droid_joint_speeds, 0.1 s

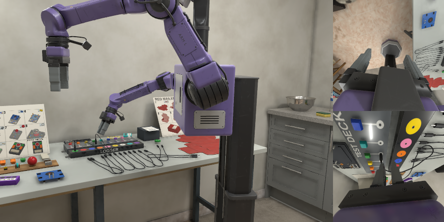R joints 84 83 71 68 -31 -61 -57, 504 -578 105, 41 33 -85, -63 77 0, 19. L joints 156 0 15 79 22 -93 43, 536 151 430, 0 0 -100, 0 -100 0, 94. Torso joints 832. Base. Camera 283 1118 503, -10 -98 -16, -100 9 1

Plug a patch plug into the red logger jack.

[0.28, 0.06, 0.03, 0.40, -0.28, -0.74, -0.33, 0.80, 0.04, 0.01, 0.00, 0.05, -0.01, 0.02, -0.01, 0.00, 0.000, 0.000, 0.000, 0.00]
